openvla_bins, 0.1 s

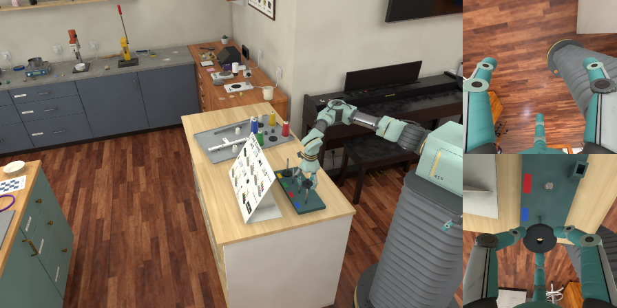R 375 142 1640, 6 82 57, 99 2 -12, 52, tips 0 -33 146, 29 17 146, -30 17 147. L 744 276 1030, 6 82 57, -58 -44 69, 142, tips 0 82 147, 71 -41 147, -71 -41 147. Base. Camera 1232, -5 -82 -57

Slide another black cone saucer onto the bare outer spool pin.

128 131 130 128 128 128 67 128 128 128 128 128 128 128 128 128 128 128 128 128 128 128 255 128 128 128 128 128 128 128 128 128 128 128 128
